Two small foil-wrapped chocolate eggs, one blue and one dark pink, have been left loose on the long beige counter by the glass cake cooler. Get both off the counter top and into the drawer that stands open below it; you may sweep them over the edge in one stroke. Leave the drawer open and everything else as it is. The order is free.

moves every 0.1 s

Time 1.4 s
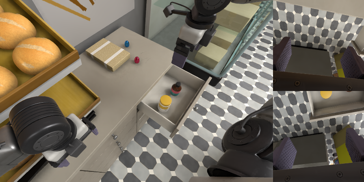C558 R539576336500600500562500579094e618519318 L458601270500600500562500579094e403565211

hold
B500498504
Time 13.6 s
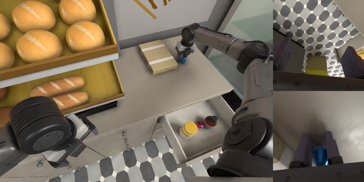C558 R574651402501600501599499514027e612585334 L462601264500600500562500578094e406565205

R505500446
R505500445
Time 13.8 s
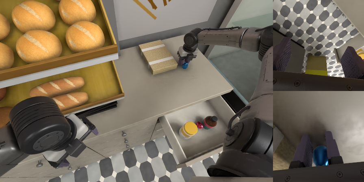C558 R575651393500600501599499514027e616567333 L462601264500600500562500578094e406565205

R506500445
R507499446
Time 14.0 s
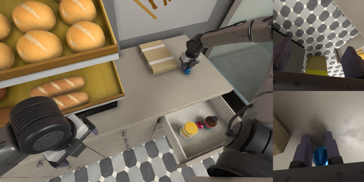C558 R576651379500600501599500514027e615552332 L462601264500600500562500578094e406565205

R508499446499501500500
R508499446
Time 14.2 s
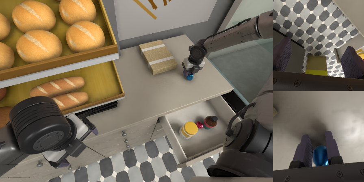C558 R578651369500600501599499513027e614543331 L462601264500600500562500578094e406565205

R507500447
R506500448
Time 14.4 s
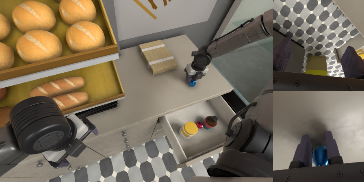C558 R580651358500600501599500513027e612536329 L462601264500600500562500578094e406565205

R506500450
R505500455
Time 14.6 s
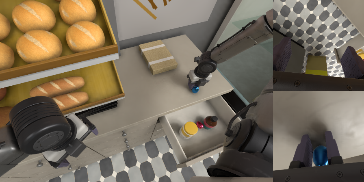C558 R581651348500600501599500513027e610531328 L462601264500600500562500578094e406565205

R505500460
R504500465
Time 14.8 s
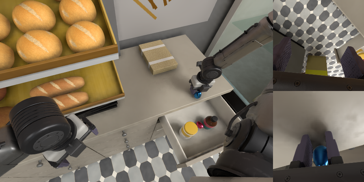C558 R582651340500600501599500513027e610529327 L462601264500600500562500578094e406565205

R504500470
R503500476
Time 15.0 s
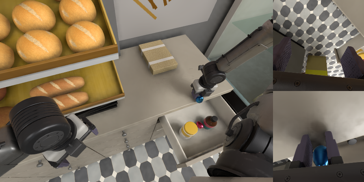C558 R583651334500600501599500513027e611528326 L462601264500600500562500578094e406565205

R503500481
R501500488
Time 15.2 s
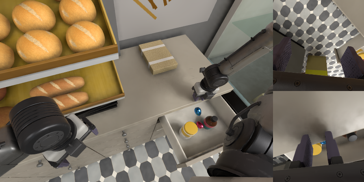C558 R583650331500600500599500513027e613528325 L462601264500600500562500578094e406565205

hold
hold
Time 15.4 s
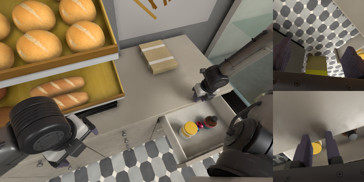C558 R583650330500600500599500513027e614528325 L462601264500600500562500578094e406565205

hold
hold
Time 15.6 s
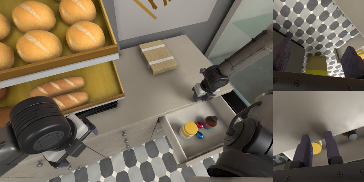C558 R583651330500600500599500513027e614528325 L462601264500600500562500578094e406565205

hold
hold
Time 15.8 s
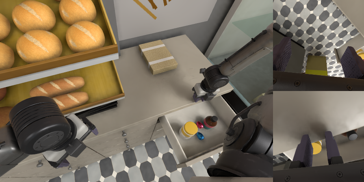C558 R583651330500600500599500513027e613528325 L462601264500600500562500578094e406565205

R501492499500500500540
R502484497500500500540
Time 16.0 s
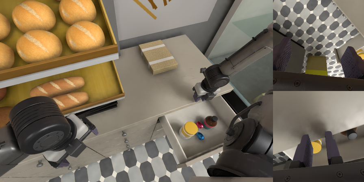C558 R583648330500600500599500513027e613527324 L462601264500600500562500578094e406565205

R502474494500500500540
R502468493500500500540
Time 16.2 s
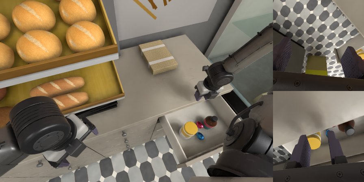C558 R584643328500600500599500513039e611522322 L462601264500600500562500578094e406565205

R502465493500500500540
R502466493500500500540
